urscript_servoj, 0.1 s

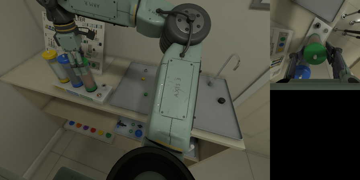R joints 6 120 -79 95 -59 97 158, 542 361 1023, 0 0 -100, -90 -44 0, 65. Torso joints 602. Base. Head 18 49. Camera 230 24 1328, 62 20 -75, 31 -95 0
servoj([0.0968, 2.0900, -1.3745, 1.6504, -1.0340, 1.7003, 2.7549])
rq_move(116)
set_torso([0.602])
set_base([0.000, 0.000, 0.0000])
set_head([0.3131, 0.8548])

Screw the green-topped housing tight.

servoj([0.0963, 2.0873, -1.3723, 1.6504, -1.0363, 1.7025, 2.7387])
rq_move(115)
set_base([0.000, 0.000, 0.0001])
set_head([0.3123, 0.8536])
